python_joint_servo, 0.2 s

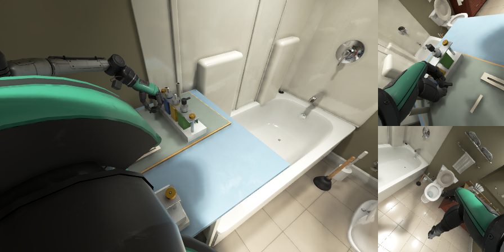R joints 97 72 -42 93 81 -107 16, 423 -420 512, 0 0 -100, 100 0 0, 96, tips 15 -12 123, 21 106 124, 4 106 125, -13 107 122, -28 104 102. L joints 70 112 -89 90 137 -54 -74, 295 590 150, 0 0 -100, -85 52 0, 16, tips 15 -31 124, 24 -63 125, 6 -62 125, -10 -43 56, -22 -41 51. Torso joints 352. Base. Head 50 42. Camera 68 64 554, 46 57 -69, 76 -65 -3
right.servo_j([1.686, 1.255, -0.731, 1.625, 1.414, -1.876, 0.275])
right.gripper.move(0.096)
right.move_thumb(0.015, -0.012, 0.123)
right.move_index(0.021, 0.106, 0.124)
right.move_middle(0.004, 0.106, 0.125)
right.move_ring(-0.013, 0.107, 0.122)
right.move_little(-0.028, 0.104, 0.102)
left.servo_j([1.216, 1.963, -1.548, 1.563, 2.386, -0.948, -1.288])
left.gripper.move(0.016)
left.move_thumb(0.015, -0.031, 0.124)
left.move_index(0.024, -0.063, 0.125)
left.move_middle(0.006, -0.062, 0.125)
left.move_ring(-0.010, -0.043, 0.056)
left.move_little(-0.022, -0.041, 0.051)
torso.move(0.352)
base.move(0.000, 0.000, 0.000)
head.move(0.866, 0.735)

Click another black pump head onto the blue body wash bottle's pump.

left.servo_j([1.178, 1.994, -1.511, 1.621, 2.342, -0.841, -1.108])
left.gripper.move(0.001)
left.move_thumb(0.016, -0.040, 0.122)
left.move_index(0.023, -0.058, 0.124)
left.move_middle(0.006, -0.057, 0.123)
left.move_ring(-0.011, -0.043, 0.056)
left.move_little(-0.021, -0.041, 0.051)
head.move(0.864, 0.733)
